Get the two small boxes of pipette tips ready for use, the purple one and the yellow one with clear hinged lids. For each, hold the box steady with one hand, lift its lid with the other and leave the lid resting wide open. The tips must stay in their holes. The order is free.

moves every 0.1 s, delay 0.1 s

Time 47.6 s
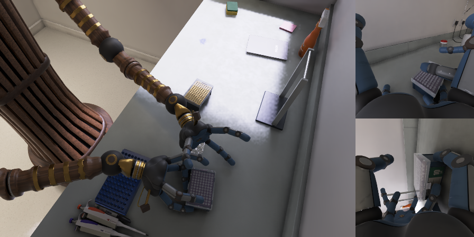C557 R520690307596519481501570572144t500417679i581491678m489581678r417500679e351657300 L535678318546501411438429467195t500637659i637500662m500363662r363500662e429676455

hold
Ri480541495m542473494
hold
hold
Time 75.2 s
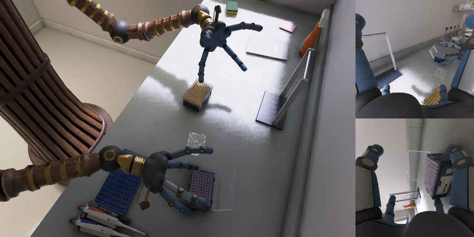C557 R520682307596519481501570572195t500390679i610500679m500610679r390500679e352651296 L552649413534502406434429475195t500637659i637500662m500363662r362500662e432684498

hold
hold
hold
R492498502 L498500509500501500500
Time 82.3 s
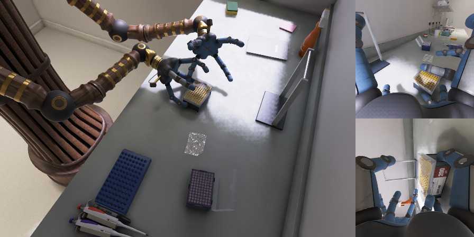C557 R523688412584519448526569567141t500426679i586494679m494587678r426500679e399664367 L541670422512501401430429491195t500637659i637500662m500363662r362500662e429686502

R498500500t500482501i502511500m508501500r479500501 L497503496
R498500500i508517500m514506500 L498503497
Ri508518500m515506500 L498502497
R499500500i501513500m511499500 L498501498
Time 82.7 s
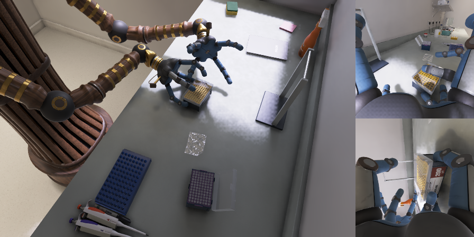C557 R523688412584519448526569567133t500429679i582490679m488582678r436500679e398664367 L540672420512501401430429491195t500637659i637500662m500363662r362500662e428686501

R498502500i499511500m511497501 L498501499
Ri497512500m512495501 L499501499
Ri496512500m513494501
Ri495513500m514493501
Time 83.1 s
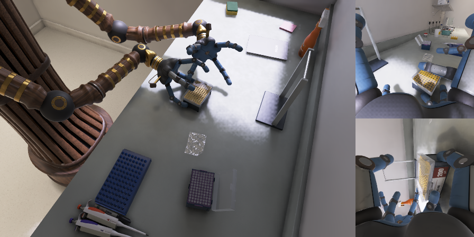C557 R523688412584518448526569567151t500417679i588496678m494588678r418500679e399664367 L540673420512501401430429491195t500637659i637500662m500363662r362500662e428687501

Ri494514500m515492501
Ri493515500m515491500
Ri491516500m516490500
Ri490516500m517489500
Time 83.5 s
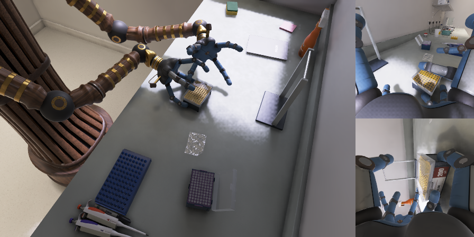C557 R523688412584518448526569567151t500417679i588496678m495588678r417500679e399664367 L540673420512501401430429490195t500637659i637500662m500363662r362500662e428686501

Ri489517500m518488500
R498504500i488518500m519487500 L499501499501500500500
R498506500 L499504497
R497507500i486519500m520486500 L499505496
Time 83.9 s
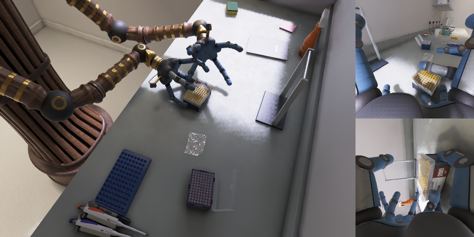C557 R523688412584518448526569567150t500417679i588496678m495587678r417500679e399664367 L540674420512502401430429490195t500637659i637500662m500363662r362500662e428686501

R497508500i486520500m521485500 L499506496
R497509500i485521499m522484500 L500506497
R497510500i485522499 L501504496
R497510500i485523499m523484499 L502502496
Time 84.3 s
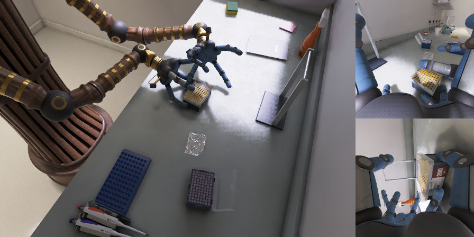C557 R523688412584518448527569567149t500417679i586495678m494586678r417500679e398664368 L540677418512502401430429490195t500637659i637500662m500363662r362500662e428686500

R497510500i485524499m524484499 L502501496
Ri485524499m525484499 L502500497
R497509500i485525499m526484499 L502500497
R497510500i485526499 L502500498
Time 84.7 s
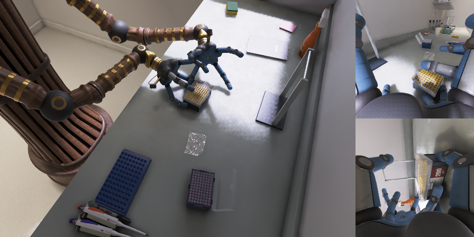C557 R523689412584518448527569567148t500417679i584494678m493584678r417500679e398664368 L541678417512502401430429490195t500637659i637500662m500363662r362500662e429686500

Ri485527499m527483499 L501499498
Rm532483498
Ri485528499m533483498 L500497499
Ri485529499m534483498 L500496499
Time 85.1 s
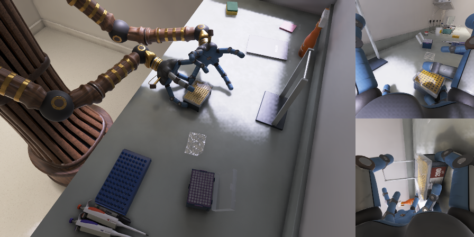C557 R523689412584518448527569567147t500417679i584493678m492584678r417500679e398665368 L542678416512502401430429490195t500637659i637500662m500363662r362500662e430685500

Ri484530498m535483497 L499495498
R497510500i484531498m537483497 L499494498
Rm538482497 L499494497500500500500
Ri484532497m539482496 L499493497
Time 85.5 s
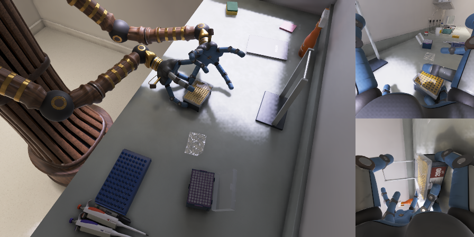C557 R523689412584518448527569567147t500417679i584493679m492584678r417500679e398665368 L542676416512502401430429490195t500637659i637500662m500363662r360499661e431685500

Ri484533497m540482496 L498493497r503502502
Ri484534497 L498492497r504504502
Ri484535497 L499492497r504504502
L499494498
